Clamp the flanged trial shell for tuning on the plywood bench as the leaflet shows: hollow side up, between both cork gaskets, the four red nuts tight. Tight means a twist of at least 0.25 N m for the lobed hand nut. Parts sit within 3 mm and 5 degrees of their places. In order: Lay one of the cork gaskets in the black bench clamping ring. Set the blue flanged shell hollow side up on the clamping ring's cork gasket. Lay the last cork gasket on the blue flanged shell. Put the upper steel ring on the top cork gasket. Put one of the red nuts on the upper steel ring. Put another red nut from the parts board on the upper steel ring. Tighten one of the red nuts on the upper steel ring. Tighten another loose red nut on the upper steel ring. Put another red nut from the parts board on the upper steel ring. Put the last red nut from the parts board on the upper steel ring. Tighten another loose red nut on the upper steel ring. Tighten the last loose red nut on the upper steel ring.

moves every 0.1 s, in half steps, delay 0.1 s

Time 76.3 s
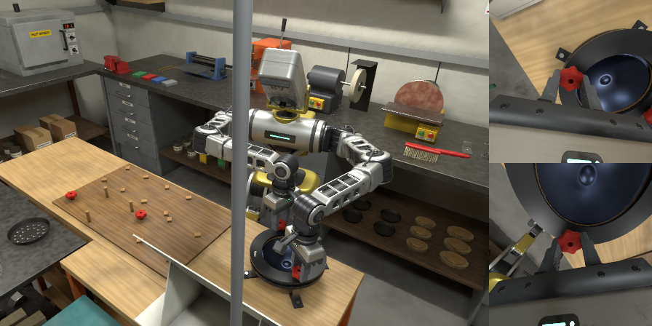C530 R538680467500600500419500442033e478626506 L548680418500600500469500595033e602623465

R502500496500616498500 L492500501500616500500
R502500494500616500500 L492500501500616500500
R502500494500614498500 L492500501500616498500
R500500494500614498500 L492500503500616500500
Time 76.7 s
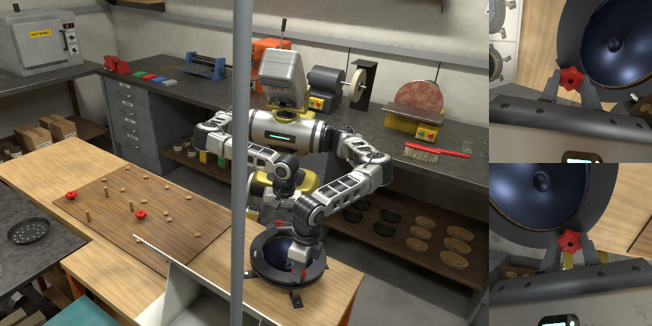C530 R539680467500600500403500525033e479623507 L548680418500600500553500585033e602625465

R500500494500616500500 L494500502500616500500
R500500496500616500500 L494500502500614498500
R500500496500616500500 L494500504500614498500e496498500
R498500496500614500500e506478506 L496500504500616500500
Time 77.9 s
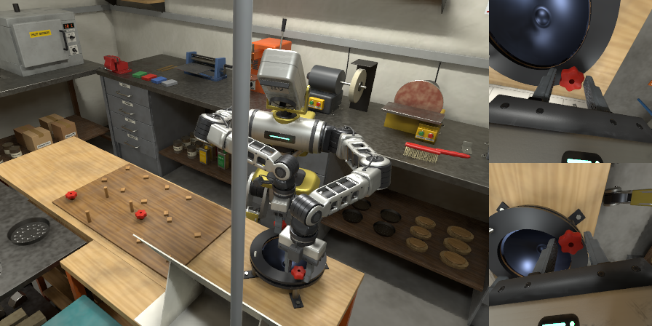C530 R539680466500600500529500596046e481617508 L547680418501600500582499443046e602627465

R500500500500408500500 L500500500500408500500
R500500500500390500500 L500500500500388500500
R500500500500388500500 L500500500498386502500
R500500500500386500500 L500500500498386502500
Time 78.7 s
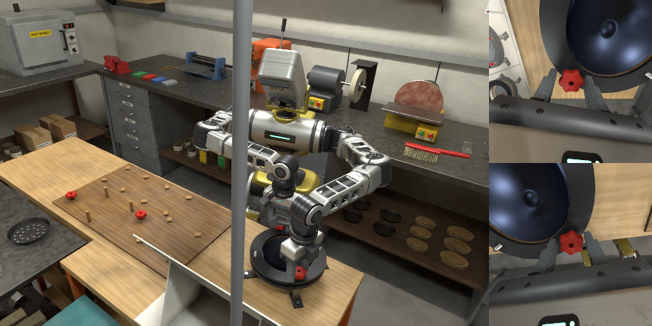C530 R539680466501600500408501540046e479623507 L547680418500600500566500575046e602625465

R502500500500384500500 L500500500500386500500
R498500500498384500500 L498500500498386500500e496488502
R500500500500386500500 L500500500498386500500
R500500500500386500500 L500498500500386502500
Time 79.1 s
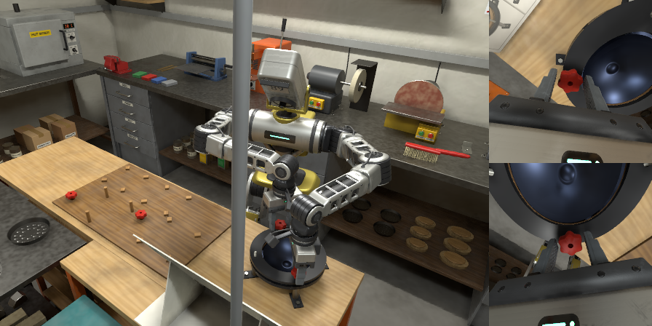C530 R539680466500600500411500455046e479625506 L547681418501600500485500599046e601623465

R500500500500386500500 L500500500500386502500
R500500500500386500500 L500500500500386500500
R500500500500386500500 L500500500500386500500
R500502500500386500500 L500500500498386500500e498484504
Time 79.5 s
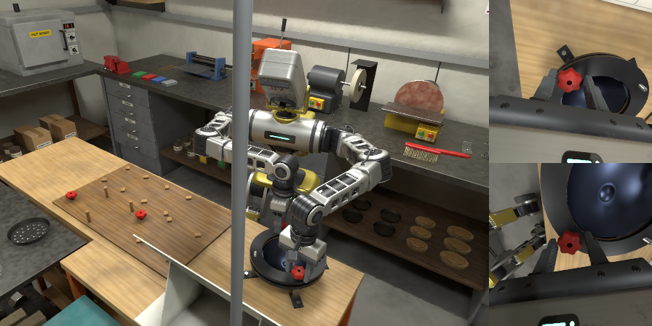C530 R539680466500600500477500403046e479628506 L547680418500600500415500552046e601622466

R500500500500386498500 L500500500500386500500
R500500500500386498500 L500500500500386500500
R500500500498386500500 L500500500500386500500
R500500500498386500500 L500500500500386500500
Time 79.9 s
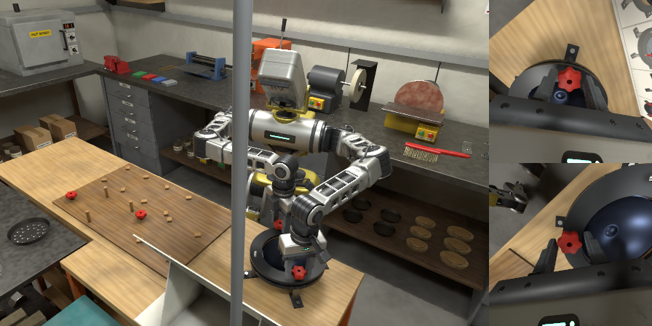C530 R539680466501600500559500420046e478630506 L547680418500600500405500468046e600619466

R500500500500386500500 L500500500500384500500
R500500500500384500500 L500500500500384500500
R500500500500392500500 L500500500500394500500e492484505
R500500500500434500500 L500500500500436500500
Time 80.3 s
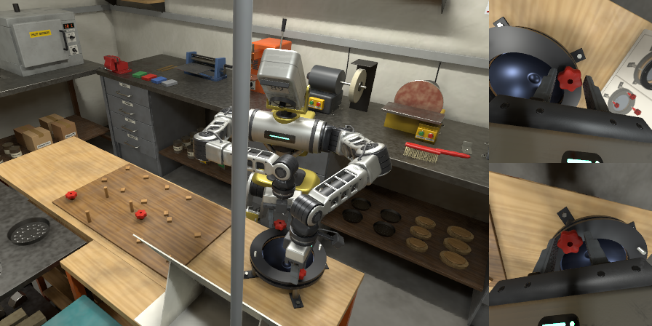C530 R539680466501600500600499494046e478631505 L547680418500600500464500407046e599618467

R500500500500478500460 L500498500500478500460
R500500500500498500460 L500500500500496500460
R500500500500500500460 L500500500500500500467
R500500500500500500490
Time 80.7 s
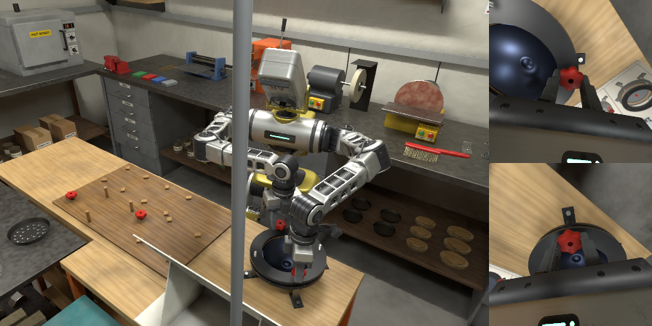C530 R539680466501600500597499524033e478631505 L547680418500600500492500400033e599616467

R500500500500500500490
R500500500500500500490
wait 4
R500500500500550500500 L500500500500548500500
R500500500500598500500 L500500500500598500500
R500500500500612500500 L500500500500614500500
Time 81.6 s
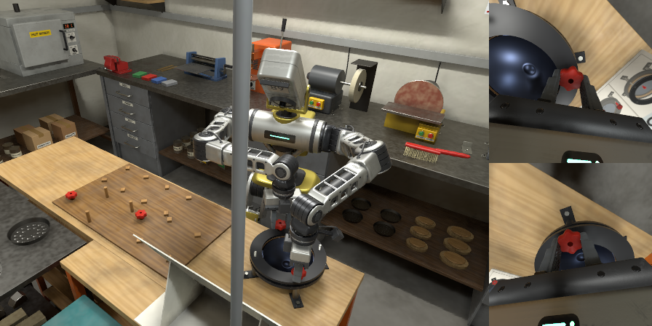C530 R539680466500600500600500498033e478631505 L547680418500600500468500405033e599616467

R500500500500614500500 L500500498500614500500
R502500500502614500500 L500500498500614500500
R502500500502614500500 L500500496500614500500
R502500500502614500500 L498500496500614500500
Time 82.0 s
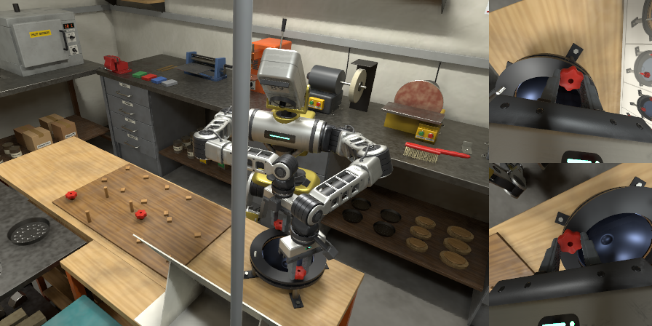C530 R538680466500600500563500423033e478630506 L547680419500600500407500464033e601619466

R504500500502614500500 L498500496500614500500
R504500500502616500500 L496500496500616500500
R504500498502616500500 L496500496500616498500e494502500
R504500498502614500500 L496500496500616498500
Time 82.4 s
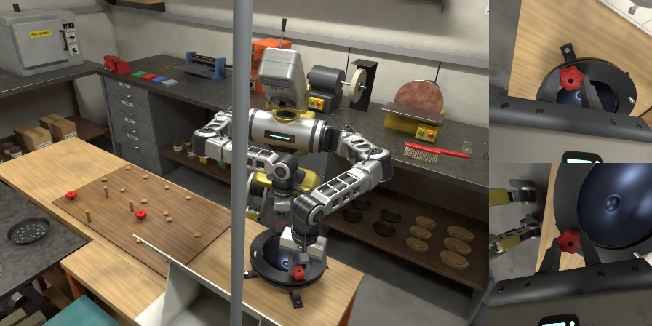C530 R538680466500600499481499402033e478628506 L548680419500600500412500548033e602622466

R504500498502614498500e504484502 L494500496500614500500
R504500496502614498500 L494500496500614500500
R504500496502614498500 L492500499500616500500
R504500496500616498500 L492500499500616500500
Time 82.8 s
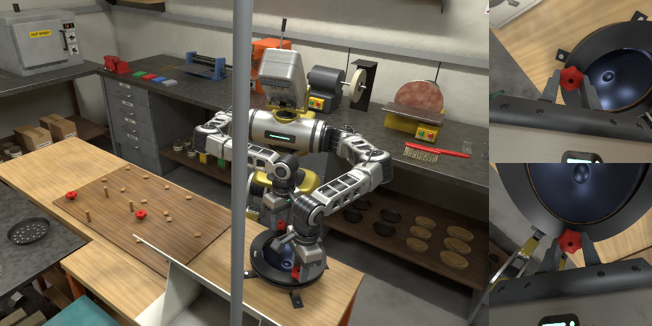C530 R538680467499600500413499451033e478625506 L548680418500600500480500598033e602623465

R502500494500616498500 L492500499500616500500
R502500494500614498500 L492500501500616500500
R502500494500614498500 L492500501500614500500
R500500494500616498500 L492500503500614500500e498500500
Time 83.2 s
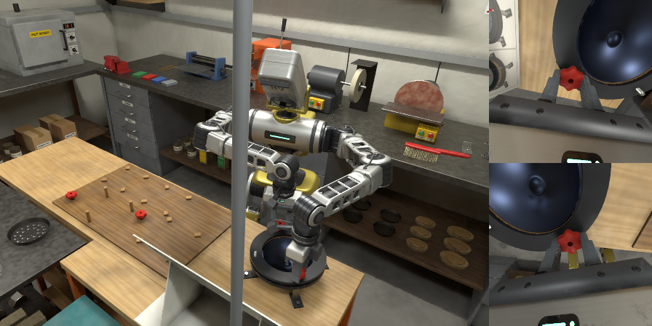C530 R539680467500600500406499535033e479623507 L548681418500600500562500578033e602625465

R500500494500616498500 L492500503500616500500e496498500
R500500494500616500500 L494500502500616498500
R498500496500614500500 L494500504500616498500
R498500496500614500500 L496500504500616498500
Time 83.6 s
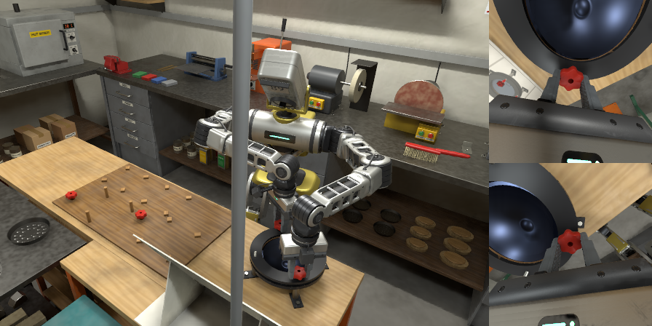C530 R539680466500600500467500594033e480620507 L547681418500600500600500503033e602626465

R498500496500608500500 L496500504500608498500
R498500496500568500500 L496500504500568498500
R498500498500524500515 L498500504500524498514
R498500498500504500513 L498500504500504498513
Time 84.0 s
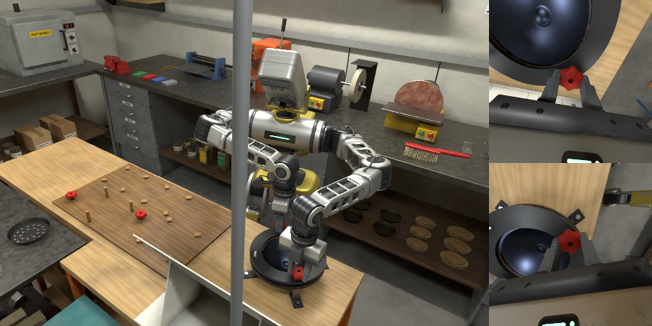C530 R539680466500600500528500596033e481617508 L547681418500600500582500443033e602627465

hold
hold
R500500500500492500500 L500500500500492500500
R500500500500450500500 L500500500500450500500
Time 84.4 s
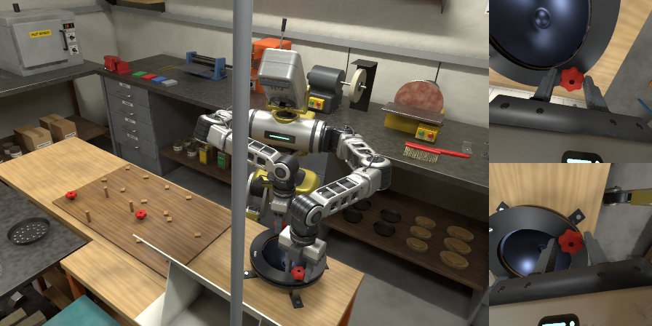C530 R539680466500600500528500596046e481617508 L547681418501600500583499444046e602627465

R500500500500408500500 L500500498500408500500
R500500500500390500500 L500500498498390500500
R500500500498386500500 L500500500498386500500e500488502
R500500500500386500500 L500500502500384502500
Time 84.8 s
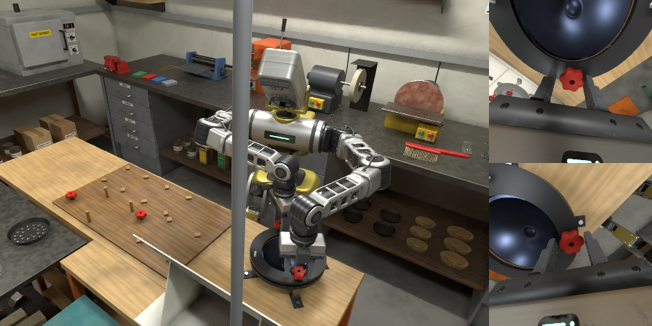C530 R539680466500600500462500592046e480620507 L547681418501600500600499508046e602627465

R500500500500386500500 L500500500500386502500
R500502500500386498500 L502500498500386500500
R498500500500386500500 L500500500500386500500
R500500500500384500500 L498500502500386500500
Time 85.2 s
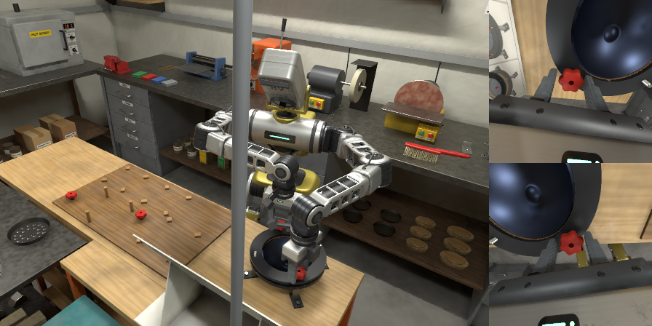C530 R539680466500600500405500530046e479623507 L547681418500600500558500582046e602625465

R502500500500384500500 L500500500500386500500
R500500500498386498500 L500500500498386500500e498486502
R500500500498386498500 L500500500498386500500
R500500500500386500500 L500498500500384500500
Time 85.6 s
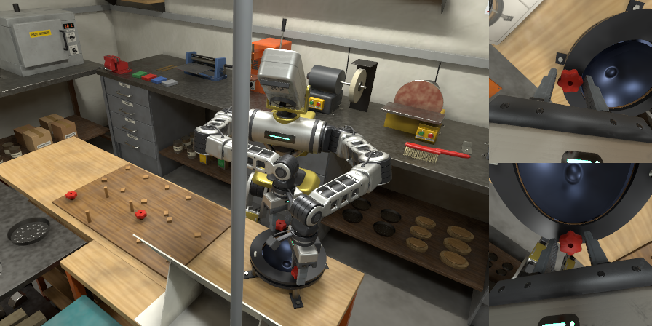C530 R539680466501600500416500446046e479626506 L547681418500600499475501597046e601623465

R500500500500386500500 L500500500500384500500
R500500500500386500500 L500500500500386500500
R500500500500386500500 L500500500500386500500
R500500500500386500500 L500500500498386500500e498486504
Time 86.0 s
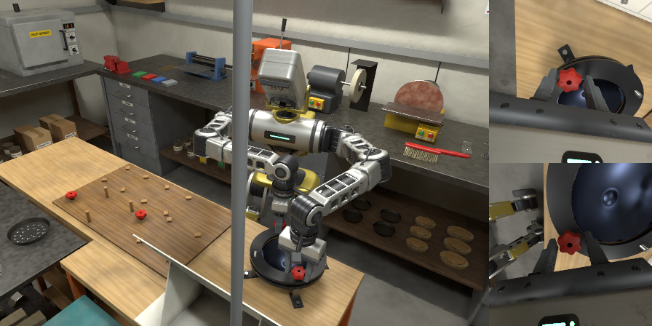C530 R539680466500600500487500401046e478628506 L547681418501600500409500543046e601622466

R500500500498386500500 L500500500498386500500
R500500500498386500500 L500500500500386500500
R500500500500386500500 L500500500500386502500
R500500500500384500500 L500500500500386500500
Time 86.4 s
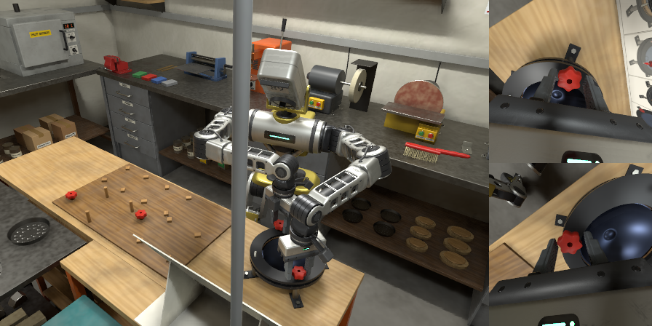C530 R539680466500600500568500426046e478630506 L547681418500600500409500458046e600620466

R500500500500384500500 L500500500500386500500
R500500500500386500500 L500500500500386500500
R500500500500394500500 L500500500500394500500e492484505
R500500500500434500500 L500500500500434500500
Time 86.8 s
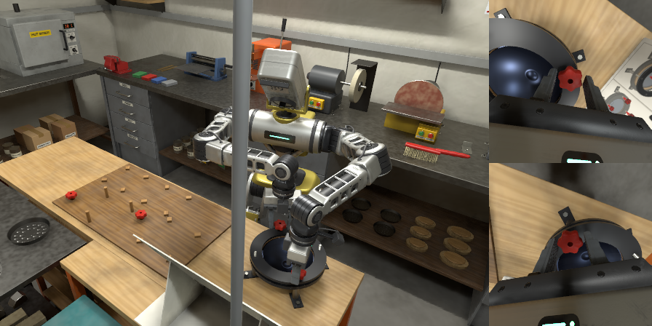C530 R539680466500600500600500504046e478631505 L547681418500600500473500404046e600618467

R500500500500478500460 L500498500500476500460
R500500500500498500460 L500500500500496500460
R500500500500500500466 L500500500500500500467
hold
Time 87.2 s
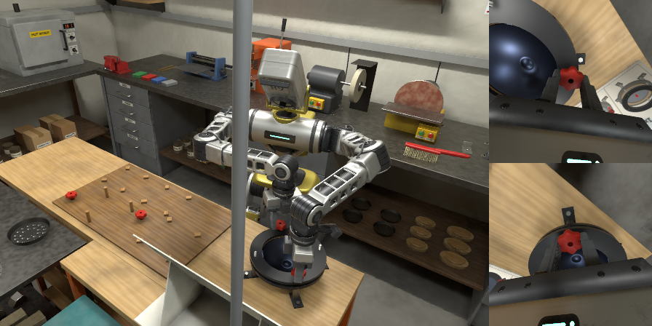C530 R539680466500600500597500523033e478632505 L547681418500600500493500400033e599616467

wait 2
R500500500500548500500 L500500500500550500500
R500500500500598500500 L500500500500598500500
R500502500500614500500 L500500500500614500500
R500502500502614500500 L500500498500614500500
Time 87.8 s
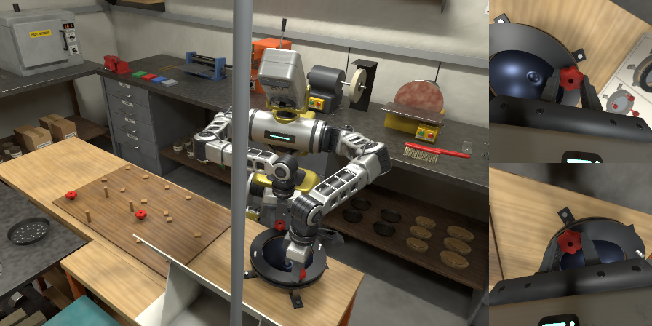C530 R539680466500600500597499477033e478631505 L547681418500600500448500415033e599617467

R502502500502614500500 L500500498500614500500
R502502500502614500500 L500500496500614500500
R502500500502614500500 L498500496500614500500
R502500500502614500500 L498500496500614500500
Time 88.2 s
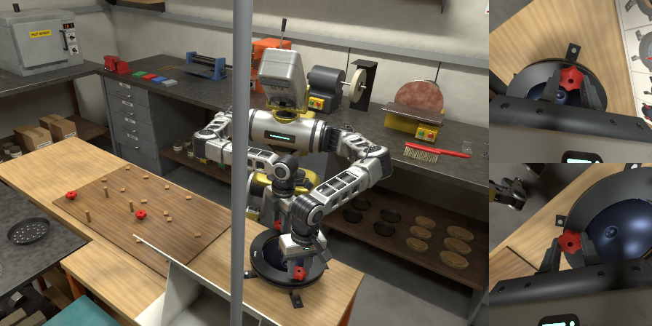C530 R538680466500600499545499411033e478630506 L547681419500600500401500485033e601620466

R502500498502614500500 L496500496500616500500
R504500498502614500500 L496500496500616498500e492502499
R504500498502614500500 L496500496500614498500
R504500498502616498500e504484502 L494500496500614500500
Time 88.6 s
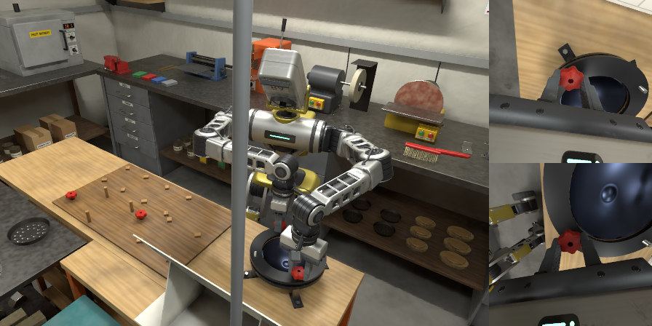C530 R538680466500600499461499408033e478628506 L548681418500600500425500566033e602622466

R504500496502616498500 L494500496500616500500
R502500496502614498500 L492500499500616500500
R502500496500614498500 L492500499500616500500
R502500496500614498500 L492500499500614500500
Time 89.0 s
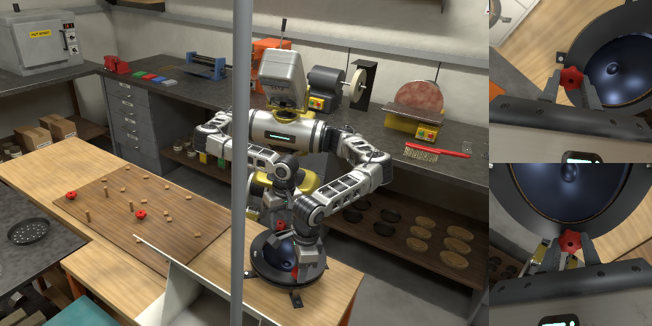C530 R539680467499600500404499471033e479625506 L548681418500600500502500600033e602624465

R502500496500616498500 L492500501500614500500
R502500494500616498500 L492500501500616500500
R500500496500614498500 L492500503500616498500e496502500
R500500496500614498500 L492500503500616498500e494498500
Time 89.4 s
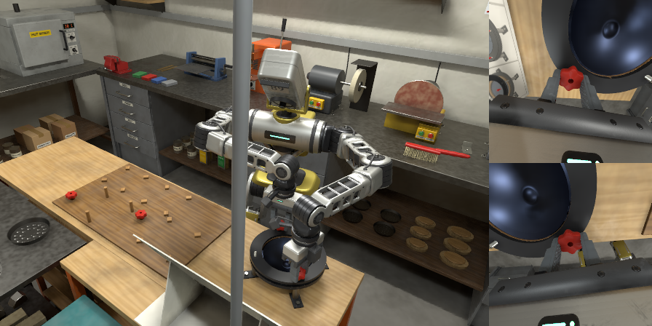C530 R539680467500600500416499555033e479623507 L548681418500600500578500563033e602626465

R500500496500616498500 L494500504500616500500
R500500496500616500500 L494500504500616500500
R498500496500614500500 L496500504500616498500
R498500496500606500500 L496500504500606498500
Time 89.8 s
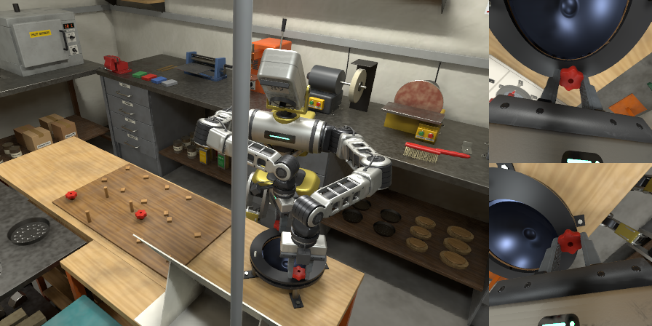C530 R539681466500600500488500599033e480620507 L547681417500600500598500481033e602627465

R498500498500566500500 L496500504500566498500
R498500498500524500514 L498500504500524498514
R498500498500504500513 L498500504500504498513
hold
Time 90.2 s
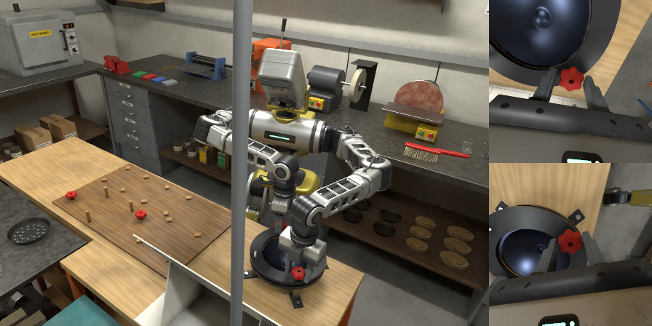C530 R539681466500600500528500596047e480618508 L547681418500600500582500443046e602628465

R500500500500500500500
R500500500500492500500 L500500500500492500500
R500500500500452500500 L500500500500452500500
R500500500500408500500 L500500500500408500500
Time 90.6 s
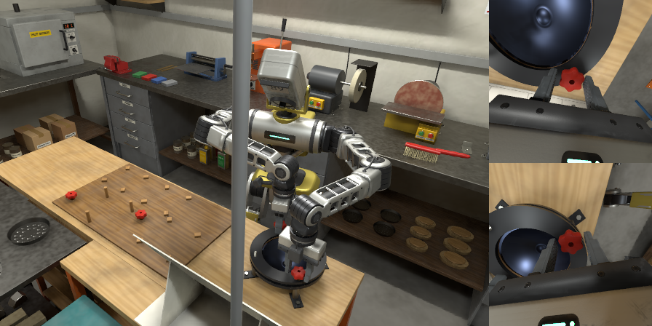C530 R539681466500600500521500598046e480618508 L547681418501600500586499450046e602627465

R500500500500390500500 L500500500500390500500e498488502
R500500500498386500500 L500500500498386502500
R500500500500386498500 L500500500498386500500
R500502500500386500500 L500500500500386500500
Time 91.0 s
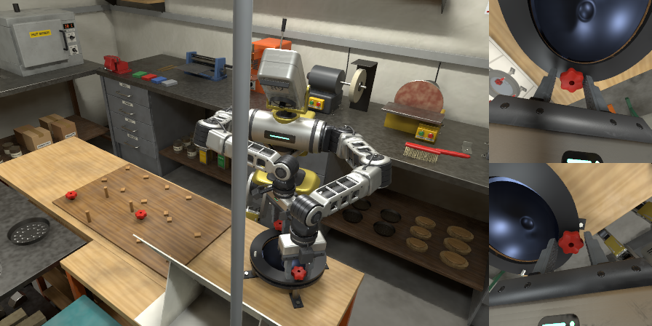C530 R539680466500600500442500581046e479621507 L547681418500600499595500530046e602626465

R500500500500386500500 L500500500500384500500
R500500500500386500500 L500500500500384500500
R500500500500386498500 L500500500500386502500
R500500500498384500500 L500500500498386500500
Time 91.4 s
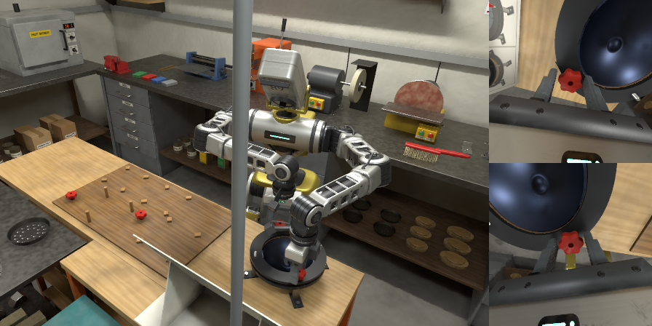C530 R539681466500600500400500508046e479624506 L547681418501600500538500592046e601625465

R500500500498384500500 L502500500498386500500e500488502
R502500500500386500500 L500500500500386500500
R500500500500386500500 L500500500500386500500
R500500500500386500500 L500500500500386500500
